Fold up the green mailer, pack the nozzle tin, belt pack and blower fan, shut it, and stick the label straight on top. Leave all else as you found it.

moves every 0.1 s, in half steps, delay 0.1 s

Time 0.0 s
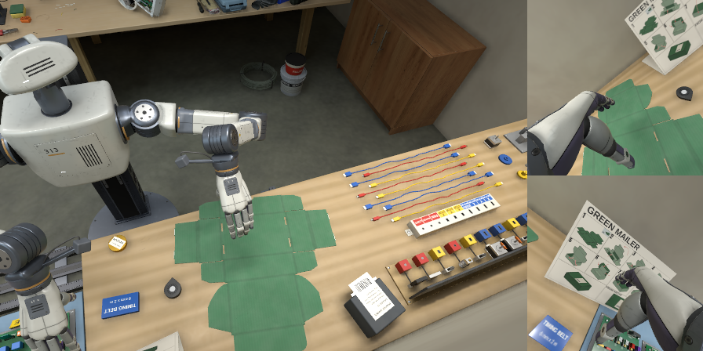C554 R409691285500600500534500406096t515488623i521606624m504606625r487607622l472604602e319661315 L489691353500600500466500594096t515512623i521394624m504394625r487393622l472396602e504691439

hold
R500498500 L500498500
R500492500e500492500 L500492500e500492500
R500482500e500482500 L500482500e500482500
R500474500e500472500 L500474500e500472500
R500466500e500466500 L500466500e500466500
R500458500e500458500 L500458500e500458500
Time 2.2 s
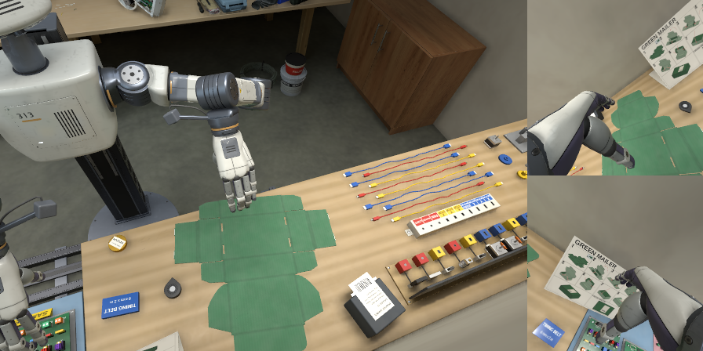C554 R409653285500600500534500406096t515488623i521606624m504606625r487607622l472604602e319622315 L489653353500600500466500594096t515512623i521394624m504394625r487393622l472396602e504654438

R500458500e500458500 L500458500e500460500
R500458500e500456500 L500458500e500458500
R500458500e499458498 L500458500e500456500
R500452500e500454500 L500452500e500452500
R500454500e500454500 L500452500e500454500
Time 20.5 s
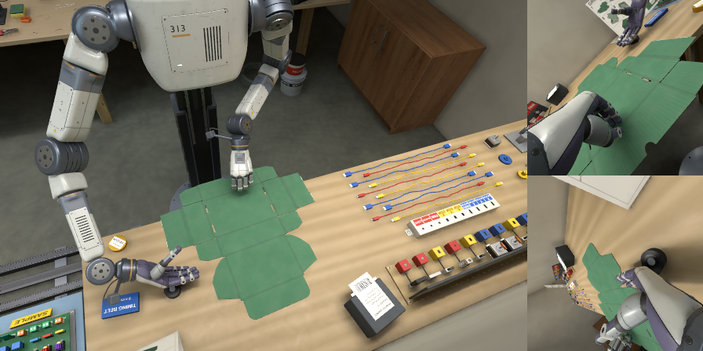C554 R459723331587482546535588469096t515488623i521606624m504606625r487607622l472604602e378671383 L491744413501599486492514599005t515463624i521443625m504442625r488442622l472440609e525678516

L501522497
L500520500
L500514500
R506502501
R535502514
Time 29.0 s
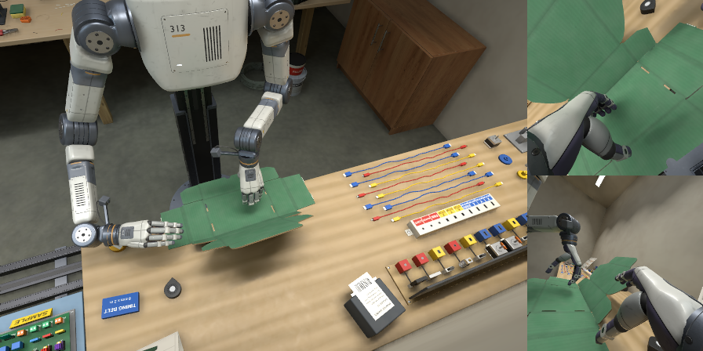C554 R443724357577559523563425481096t515488623i521604625m504606625r488607622l471605602e372683418 L499732402492594533483466592076t515499625i521408625m504407625r487407622l472406608e527690486

R507500503461490498500 L523504507498540508500
R510500501461490498500 L519506504493540507500
R512502497461490501500 L518506503490542506500
R514502496461490501500e501500494 L518508503489542505500
R516504495460490500500e502500492 L518508503487540506500
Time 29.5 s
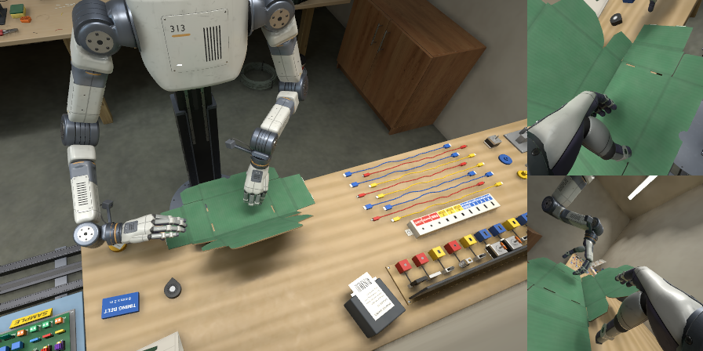C554 R445724357575565507564425516096t515488623i521604625m504606625r488607622l471605602e373683418 L505733403499595531521470593076t515499625i521408625m504407625r487407622l472406608e544686486

R517504494460490500500 L519508504485540507500
R518504495460490500500 L519508504485540507500
R518504495460490500500 L519508504487540506500
R518506495460490500500 L518508503487540506500
R516504492465492501500 L518508503485540507500
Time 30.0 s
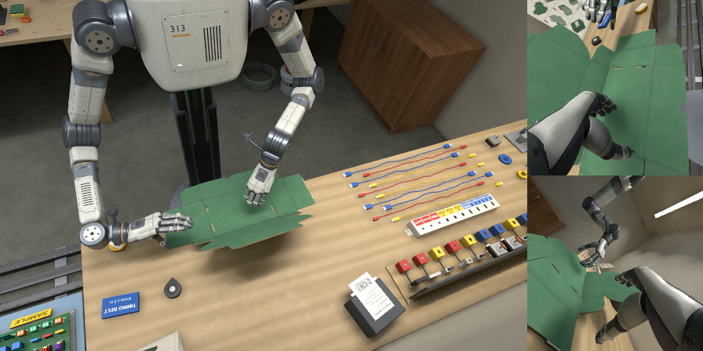C554 R450725355576564490561435546096t515488623i521604625m504606625r488607622l471605602e375684417 L510735404503598519553482583075t515499625i521408625m504407625r487407622l472406608e557679487

R508502495477496501500 L520508502485540507500
R503500498 L521508503487540506500
L521508503487540506500
L519508504485540507500
L520508502485540507500
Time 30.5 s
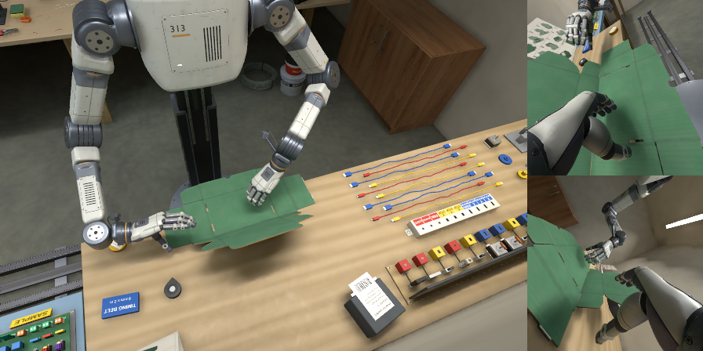C554 R451726354576563485560441554096t515488623i521604625m504606625r488607622l471605602e375684417 L514737404503600508577493564075t515499625i521408625m504407625r487407622l472406608e566673486

L518508503487536506500
L513504501492522503500
L504502502
hold
hold
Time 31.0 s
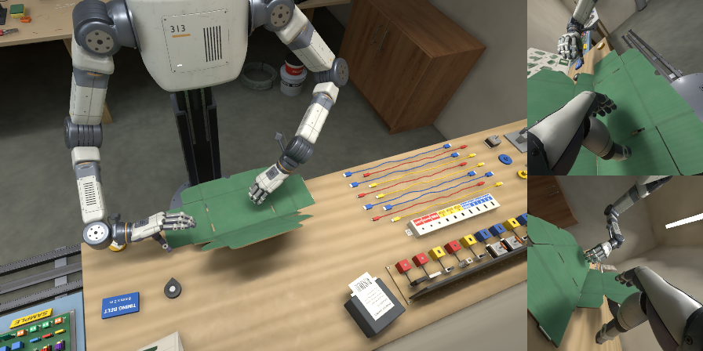C554 R451726354576563485560441554096t515488623i521604625m504606625r488607622l471605602e375684417 L517738404500600500588500547075t515499625i521408625m504407625r487407622l472406608e571669484

R534508524500502500500 L502524496500504500500
R569520542500506500500 L504546495500508500500
R586544524 L503548498
R579558486 L502530503
R569544482 L502514503
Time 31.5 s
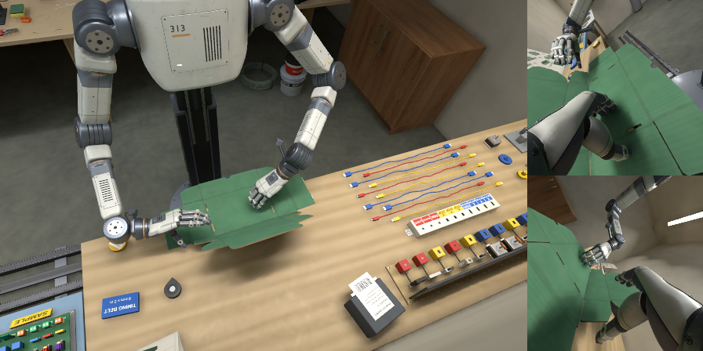C554 R463731358576563483561441552096t515488623i521604625m504606625r488607622l471605602e381687420 L517745403500600500590500544075t515499625i521408625m504408625r487407622l472406608e570671482

R559518510
R531484545
R506462565e462498560
R504454578
R519458578 Lm500500501
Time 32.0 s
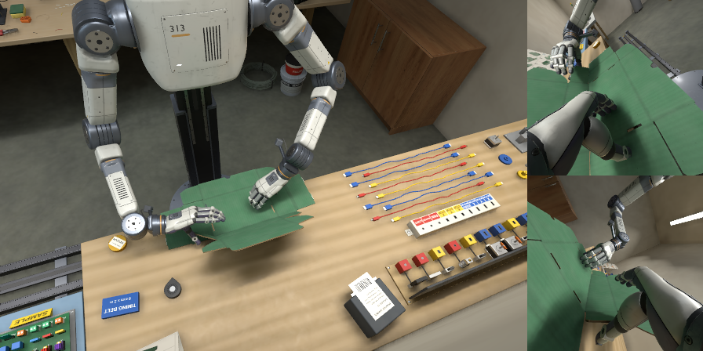C554 R472731365575564483562441552096t515486623i521604625m504606625r488607622l471605602e386689422 L517745403500600499590500544076t515499624i521408625m504408625r487407622l472406608e570671483

R544470569t501502501
R562484558 Lm500500502
R578498538 Li500499500
R584512518t501503501
R583526490e552512467 Lm500499502
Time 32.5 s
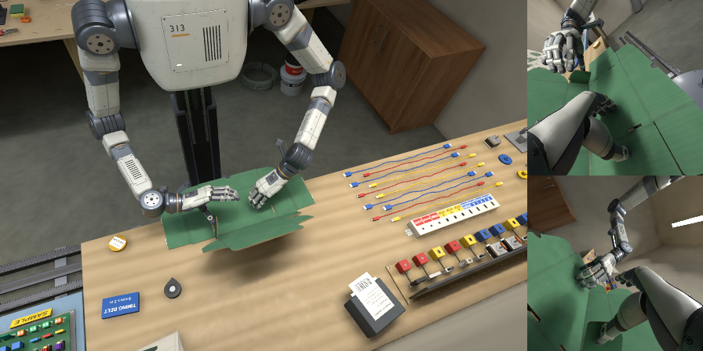C554 R485726379575563483562441552096t515487623i521604625m504606625r488607622l471605602e386689434 L517745403500600499590501544076t515499624i521408625m504408625r487407622l472406608e570671483

R568532476
R522516493 Lm500499501
R472494520
R441480530
R435474517 Lt499499500
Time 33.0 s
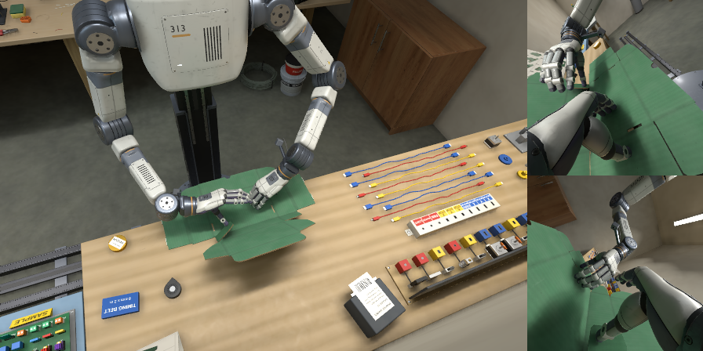C554 R491729380575563483562441552096t516490624i521604625m504606625r488607622l471605602e392691430 L517745403499600499590501544076t515499624i521407625m504408625r487407622l472406608e570670483

R443474503t499499499 Lm500499501
R451474500t499498499
R451468519503500501500
R442460544504500502500t500499500
R430468554508500502500
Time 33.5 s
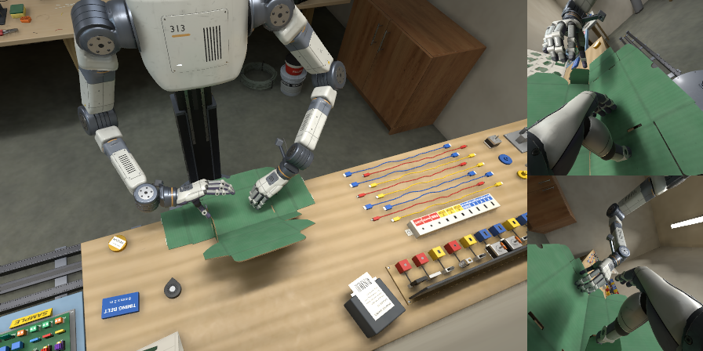C554 R477722383575564483562440551096t515488623i521604625m504606625r488607622l471605602e380687436 L517745403499600499590501544076t515499624i521407625m504408625r487407622l472406608e570671483

R420484553511500502500 Lm500498501
R418506550512500504500
R418520550510500505500
R421534547509500504500
R422544545507500503500
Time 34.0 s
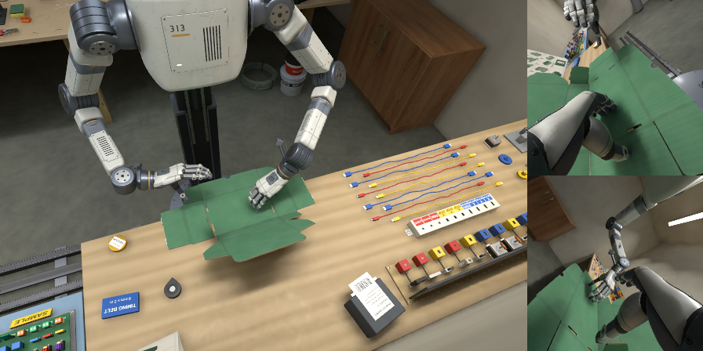C554 R457721397573567488564439546096t515488623i521604625m504606625r488607622l471605602e365678449 L517745403499600499590501544076t515499624i521407625m504408625r487407622l472406608e570671483

R426554544506500501500
R435558539506500501500
R466562524504500502500
R499564510
R523566499
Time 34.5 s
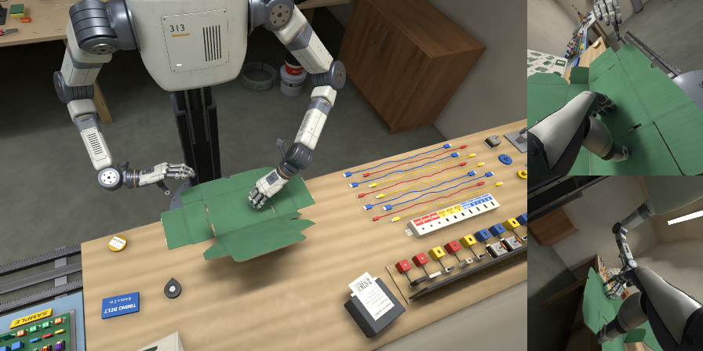C554 R443734406572568491565437544096t515488623i521604625m504606625r488607622l471605602e360673456 L517745403499600499590501544076t515499624i521407625m504408625r487407622l472406608e570671483

R534560497
R546536506
R555504515
R545462514e496494512
R529430508
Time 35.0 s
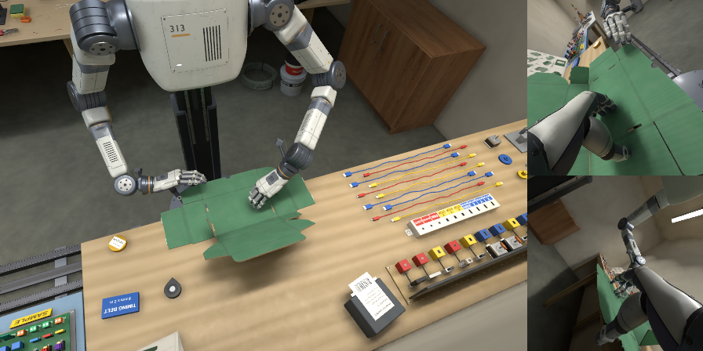C554 R453743408572569491565438544096t516484622i521604625m504606625r488607622l471605602e369679454 L517745403500600499590501544076t514499624i521407625m504408625r487407622l472406608e570670483

R535416506t498506502
R552420507t498508503 Lt501498500
R569442511t498507502 Lt501497500m500496501
R580462514
R586492519t499504501 Lm500496501
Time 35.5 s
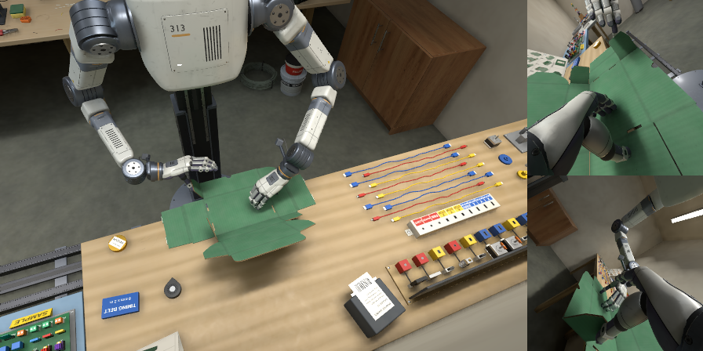C554 R464726410572569491565438544096t515488623i521604625m504606625r488607622l471605602e366676457 L517745403499600499590501544076t514499624i521407625m504409625r487407622l472406608e570670483

R586518519 Lm500496502
R571548519t500502501
R555560515 Lt502497501m500495502
R531546511
R509516504t501500500
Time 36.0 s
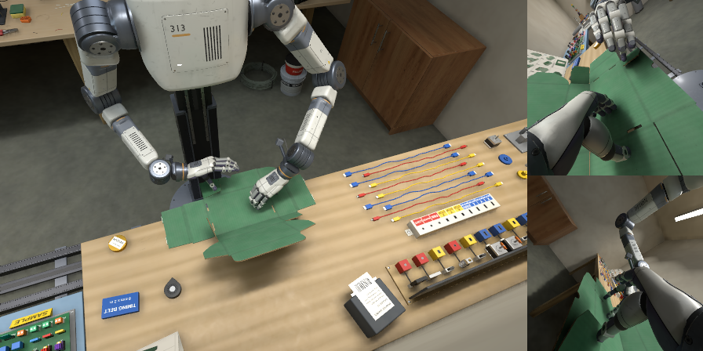C554 R482735415572569491565438544096t514490624i521604625m504606625r488607622l471605602e380683457 L518745403499600499590501544075t515499624i521407625m504409626r487407622l472406608e570670483

R485478495t502499500
R470452490 L499506503t502505500i500494500m500488500r500494500l500495498
R455444488t502498499 L502468503500502500500t502514498i500490500m500478499r500487500l500492496
R448452488t501498499 L508426505495502503500t501516498m500475499l500492496
R447464491 L523408507483502511500t499510499i500493499m500490499r500492500l500493496
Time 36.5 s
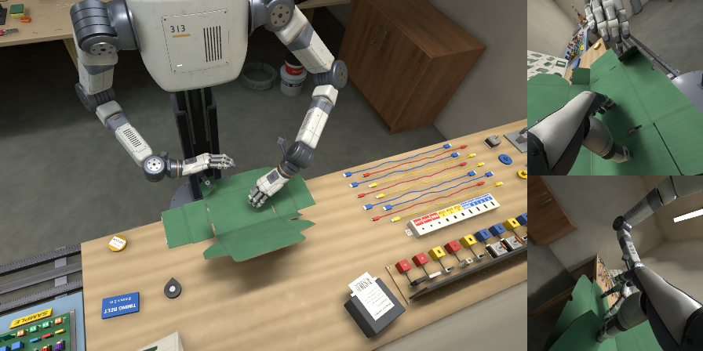C554 R474726413572569491565438544096t516488623i521604625m504606625r488607622l471605602e372679458 L518739403499600497590503543096t516510623i521397625m504389625r487396622l472401605e572668484

R452468492t499499500 L536420515474504519500m500503500
R465454489504500507500 L545442519467504523500t499499500m500508500
R476442480509502514500 L549454518466504524500e521446560
R487454468515502524500 L552462515466504524500e504464559
R494480457518504529500 L553466509466506524500
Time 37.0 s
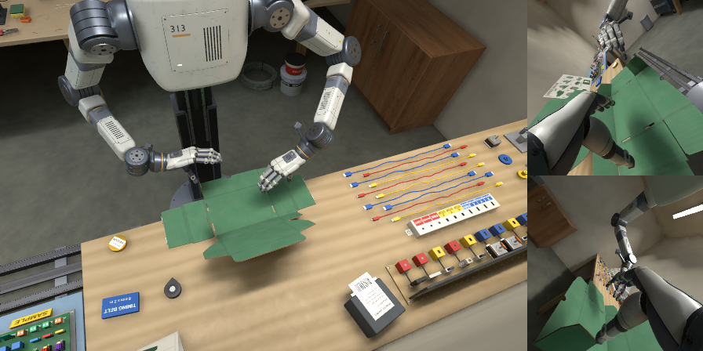C554 R466715410568573494569440541096t515488623i521604625m504606625r488607622l471605602e364675456 L527724406482595475589526537096t515512623i521396625m504393625r487393622l473398604e580655495

R500496448520504532500 L558478499463508524500
R501502450520506532500 L565494487462508522500
R503506448520506535500 L576512474460508518500
R504512450516506537500 L581526460460510516500
R508524452510504539500 L585534451461510513500
